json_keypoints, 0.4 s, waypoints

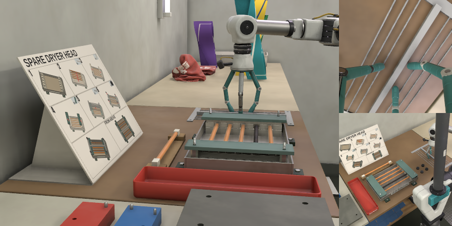R 480 -405 -4, 0 -4 -100, 4 -100 4, 56, tips 0 -33 199, 30 18 199, -30 17 200. Camera 368 1149 325, 22 -95 -21, -97 -23 0
{"arm": {"points": [480.1, -400.8, 116.0, 478.5, -367.4, -5.3, 481.2, -443.2, -2.4], "thumb": [0.0, -33.1, 199.3], "index": [30.1, 17.5, 199.4], "middle": [-30.4, 17.5, 199.6]}}

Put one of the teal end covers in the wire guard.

{"arm": {"points": [479.0, -350.8, 196.1, 476.2, -299.2, 74.5, 480.2, -409.5, 77.8], "thumb": [0.0, -52.1, 199.3], "index": [44.5, 25.8, 199.8], "middle": [-44.7, 25.8, 199.6]}}
